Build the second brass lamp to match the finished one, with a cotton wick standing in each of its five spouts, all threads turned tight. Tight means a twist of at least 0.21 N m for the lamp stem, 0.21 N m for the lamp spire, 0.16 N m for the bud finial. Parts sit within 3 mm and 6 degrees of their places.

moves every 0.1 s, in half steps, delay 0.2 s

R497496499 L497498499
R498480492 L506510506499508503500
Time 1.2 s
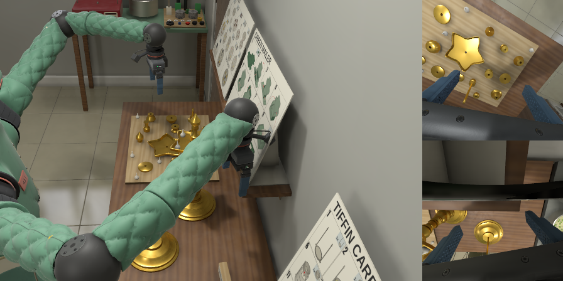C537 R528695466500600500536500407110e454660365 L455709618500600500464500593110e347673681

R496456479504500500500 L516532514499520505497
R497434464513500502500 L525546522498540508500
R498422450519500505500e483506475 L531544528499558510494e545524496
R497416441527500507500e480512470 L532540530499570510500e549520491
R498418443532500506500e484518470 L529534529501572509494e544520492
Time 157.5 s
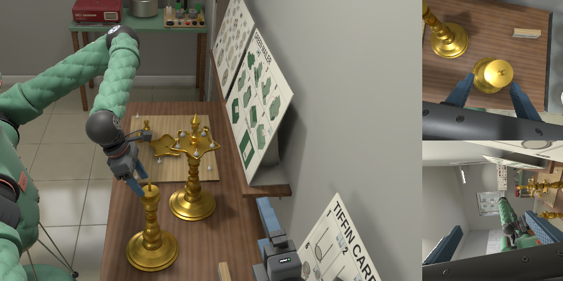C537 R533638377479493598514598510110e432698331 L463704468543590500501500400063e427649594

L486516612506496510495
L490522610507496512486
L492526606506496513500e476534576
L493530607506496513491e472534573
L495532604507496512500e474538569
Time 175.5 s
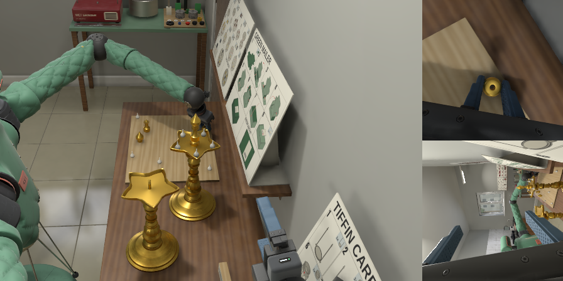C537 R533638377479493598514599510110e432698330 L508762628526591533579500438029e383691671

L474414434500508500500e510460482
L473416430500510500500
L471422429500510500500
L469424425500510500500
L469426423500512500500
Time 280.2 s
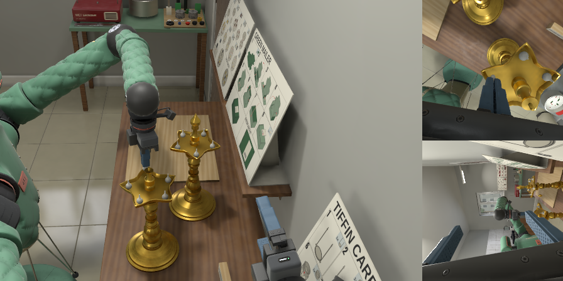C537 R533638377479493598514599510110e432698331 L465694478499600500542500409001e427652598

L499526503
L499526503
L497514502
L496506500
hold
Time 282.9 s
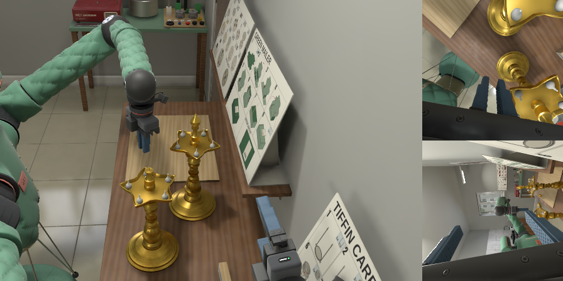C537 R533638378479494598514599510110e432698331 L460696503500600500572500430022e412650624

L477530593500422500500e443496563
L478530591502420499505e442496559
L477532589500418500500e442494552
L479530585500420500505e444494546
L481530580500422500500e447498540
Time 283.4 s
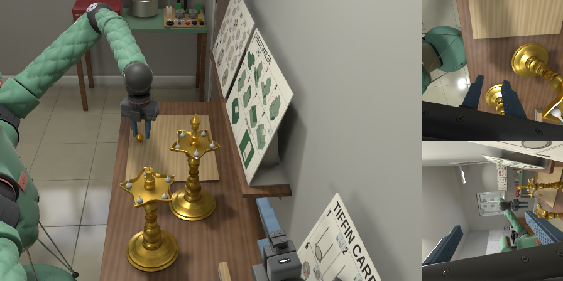C537 R533638377479493598514599510110e432698330 L454705527500600500600500490032e397648640

L481532580500420500504e446500538
L481534580501420502500e447500537
L482532581500420500503e448500534
L480536582500420500500e450504533
L481536580500420500503e452506532
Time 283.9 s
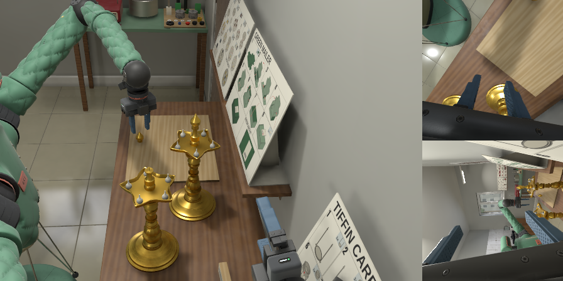C537 R533638377479493598514599510110e432698331 L449714548500600500580500560041e378646653

L480538582501420502500e453510531
L480538582502420499500e452512529
L481544584502422499500e452516529
L479548588500422500500e451520530
L478556595500420500500e447528537
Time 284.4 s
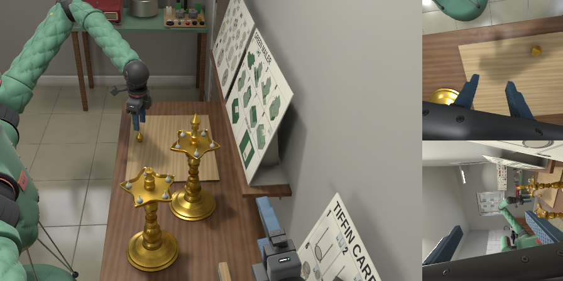C537 R533638377479493598514599510110e432698331 L444726572500600500509500600047e358649666

L478562598500422500500e453540538
L478572595500430500500e461570547
L479580585500442500500e468582548
L486570558502462499500e489576535
L493554530502478499500e505560523
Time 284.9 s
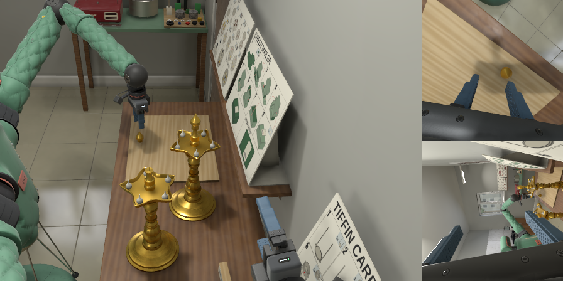C537 R533638377479493598514599510110e432698331 L440742595500600500447500585047e345659676

L496530512
hold
hold
L497496499500500500500
L498502501
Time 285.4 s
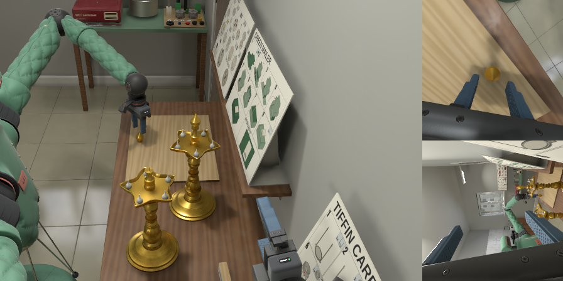C537 R533638377479493598514599510110e432698331 L438754604500600500432500573047e341672682

L498520501
L498536501
L498540501
L498536501
L496530500
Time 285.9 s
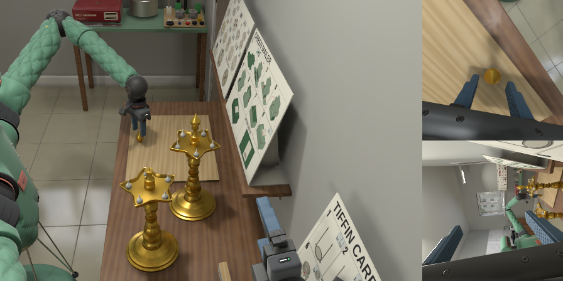C537 R533638377479493598514599510110e432698331 L438759604500600500432500573047e343675682

L496526500e518506498
L498514501e517496494
Le516498495
L498498501
hold
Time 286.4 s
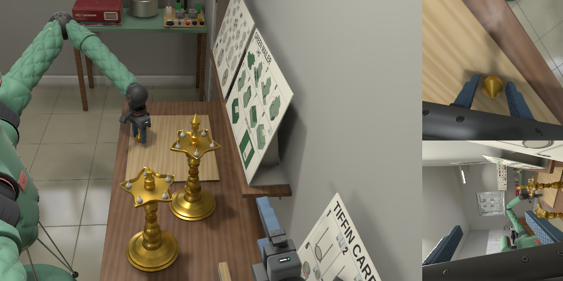C537 R533638377479493598514599510110e432698331 L438766604500600500432500573047e345676682

hold
L498498501500500500460
L498498501500500500460
L498498501500500500460
L497498502500500500465
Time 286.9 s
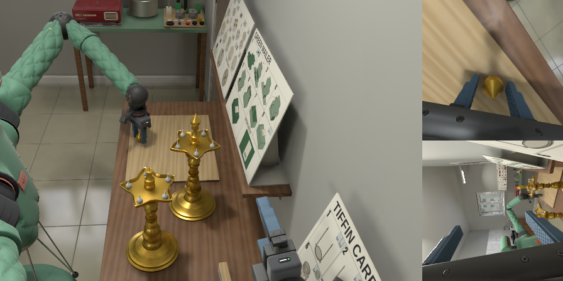C537 R533638377479493598514599510110e432698331 L438766604500600500432500573035e345676682

hold
hold
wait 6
L498470489
L498440473
L499418452500496500500e526454477
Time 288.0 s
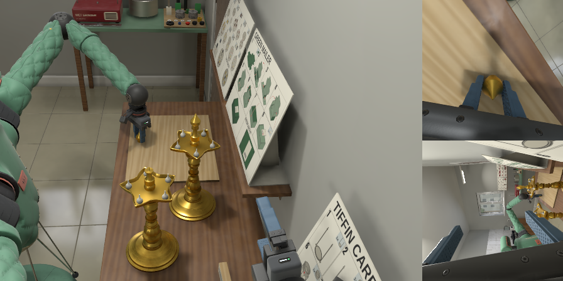C537 R533638377479493598514599510110e432698331 L438766604500600500432500573032e345676682

L499414437500492500500e535444469
L504416430500490500500e545442463
L506422426500490500500e550444460
L511424423498488501500e556442454
L515428421497486499500e558442448
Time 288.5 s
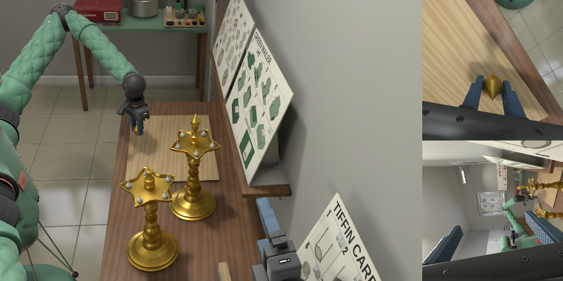C537 R533638377479493598514599510110e432698331 L439745588500600501427499569032e350664676

L517428417499484498500e560442445
L518430419500484500500e560444440
L520432418500484500500e561444435
L522434416500482500500e557444432
L523434415499482498500e555446429
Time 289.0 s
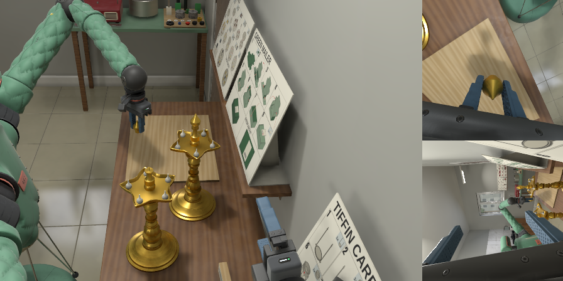C537 R533638377479493598514599510110e432698331 L444725564500600501418499557032e365645659

L522436416497482499500e552450428
L521434415499480498500e550450425
L521436415500480500500e550452420
L521436415500480500500e546456418
L521436412499480498500e542458416
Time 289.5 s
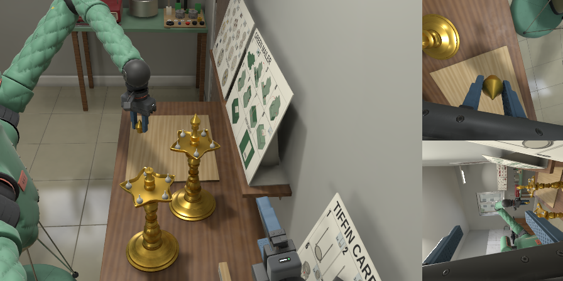C537 R533638377479493598514599510110e432698331 L450710543500600500410500543032e374632644

L521436415499482498500e539462415
L522436416500482500500e538464413
L522436414500480500500e539466411
L522434414499482498500e535468408
L523434415499482498500e534470409
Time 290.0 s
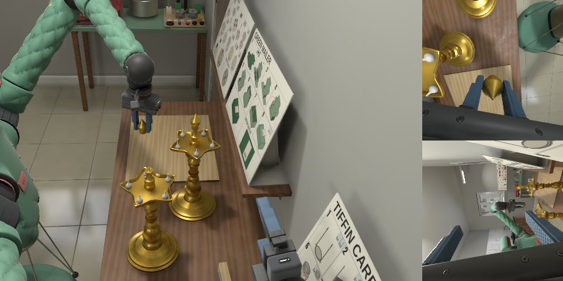C537 R533638377479493598514599510110e432698331 L458691517499600501403499524032e384618618

L522438416499484498500e533476407
L522440414499484498500e534480402
L523444411500484500500e535486399
L521450408500486500500e537490395
L518460402499488498500e537494395
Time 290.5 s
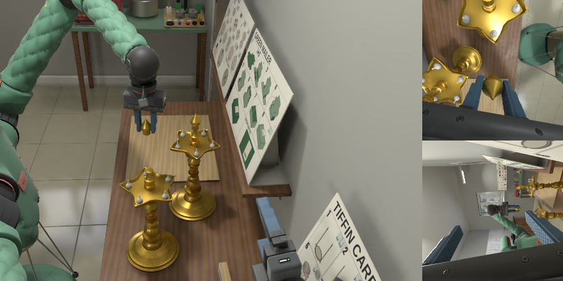C537 R533638377479493598514599510110e432698331 L465675493500600501400500508032e389610595

L514476400499490498500e537500395
L510490405499492498500e537506400
L506504421499494498500e535512415
L503512444498496501500e531514436
L499508475498498501500e523514460
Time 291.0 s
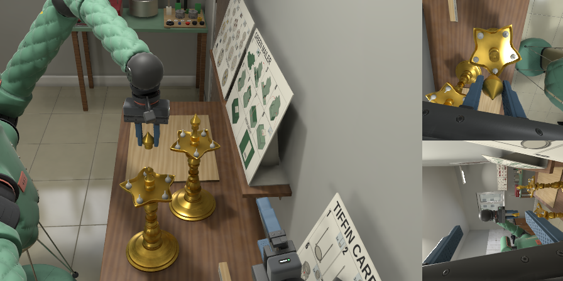C537 R533638377479493598514599510110e432698331 L469671467500600501400500499032e395608571

L497500495e517510478
Le515510486
hold
L497500499
L498518501
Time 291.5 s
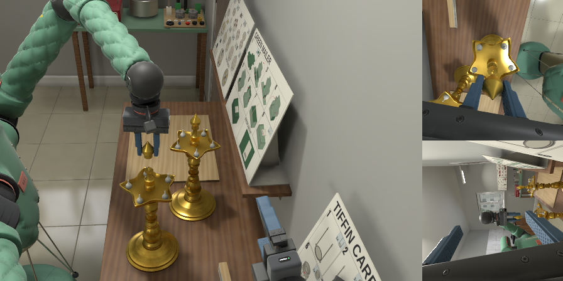C537 R533638377479494598514599510110e432698331 L469673463500600500400500498032e396609568

L498538501
L498538504499500498500
L497526502
L495514503
L494512501
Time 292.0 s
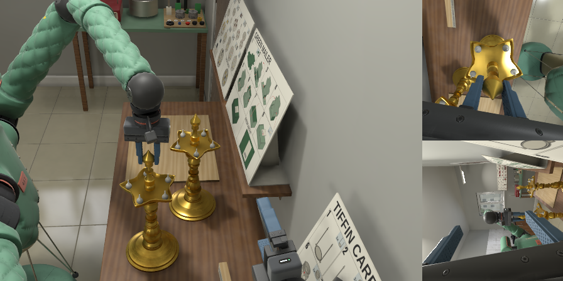C537 R534638377479493598514599510110e432698331 L470680463500600500400500498032e398610569

L496506500
hold
hold
hold
L498500501
L498502501500506500500e516510483
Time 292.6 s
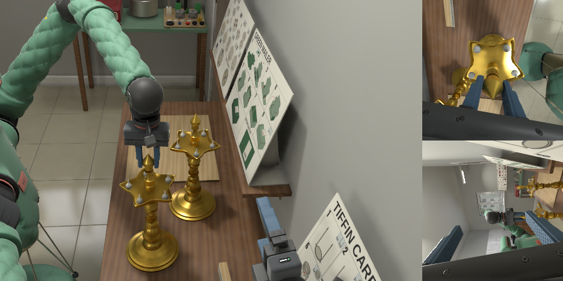C537 R533638377479493598514599510110e432698331 L469683463500600500400500498032e399611569

L497502499500544500500e535528500
L497498499500586500500
L497498499500606500500e568564524
L497498499500610500500
L497498499498610501500e564566517
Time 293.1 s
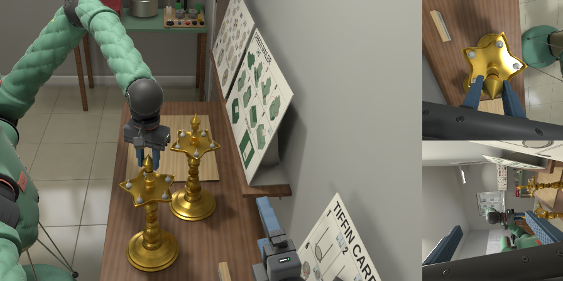C537 R533638377479493598514599510110e432698331 L469684464500600501413500549032e406618574

L497498499498610501500
L497498499500610500500e559570508
L497498499500612500500
L497498499500610500500e554568500
L497498499501612502500
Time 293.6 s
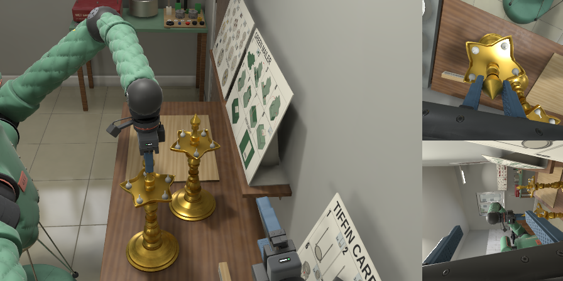C537 R533638377479493598514599510110e432698331 L469684464501600500485500599032e417630580

L497498499500612500500e548564494
L497498499500612500500
L497498499500610500500e541562491
L497498499500612500500
L497498499500610500500e537560484
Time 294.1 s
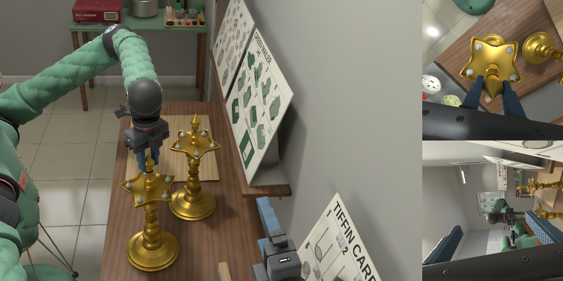C537 R533638377479493598514599510110e432698330 L469684464500600500583500555032e430649583

L497498499500612500500
L497498499500612500500e532558483
L497498499500612500500
L497498499500610500500e528552481
L497498499498612501500
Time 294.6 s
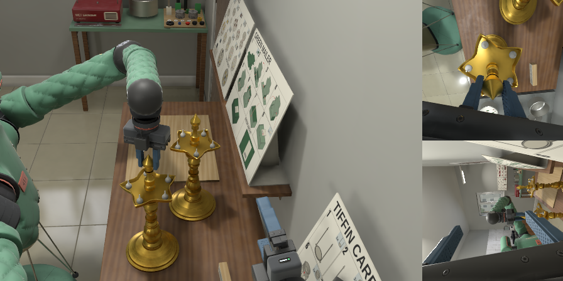C537 R533638377479493598514599510110e432698331 L469684464501600501591500459032e437662581

L497498499500610500500e524548478
L497500499500604500510
L497500499500566500500
L497500499500526500500
hold
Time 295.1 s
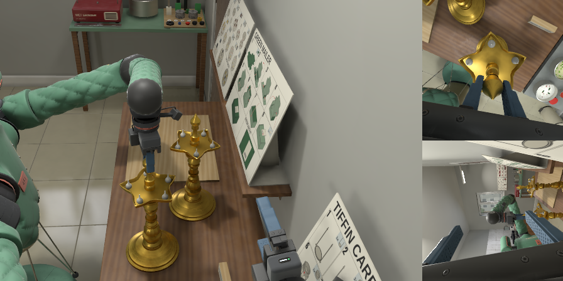C537 R533638377479493598514599510110e432698330 L469684464501600500525500403035e441672579

L497496502500494500500
L498496504500456500500e497488495
L498496504500418500500
L497496502500402500500e487468498
L496496500500398500500
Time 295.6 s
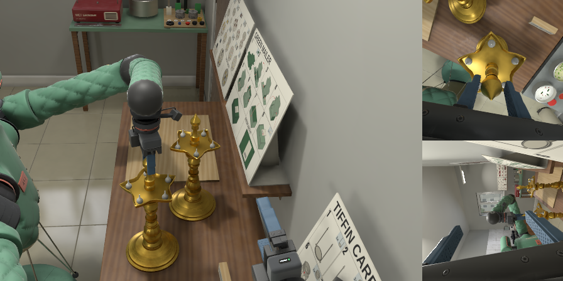C537 R533638377479493598514599510110e432698330 L470684463500600500543500410042e441671579

L497496502499400498500e486466497
L498496501497398499500
L498496501497396499500e484464493
L497498502500398500500
L497496502500396500500e480458491
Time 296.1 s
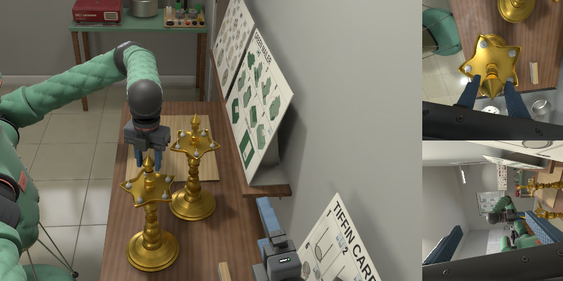C537 R533638377479493598514599510110e432698330 L470684463500600500599500483042e436660582

L496496500498398501500
L496496500500398500500e478460487
L497498502500398500500
L498496501499398498500e474458485
L497496502499398498500
